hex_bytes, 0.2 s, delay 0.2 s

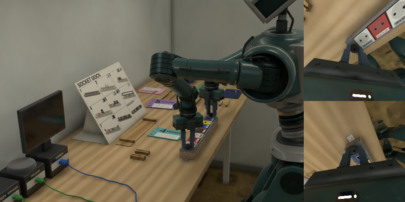R 266 696 1858, 2 100 0, 76 -1 -65, 23. L 125 694 1511, 0 100 0, 97 0 24, 23. Base. Camera 757, -1 32 95, 100 2 0

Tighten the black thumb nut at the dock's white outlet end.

8007FF8007E6805810FFF800800800800800800FFF800800800
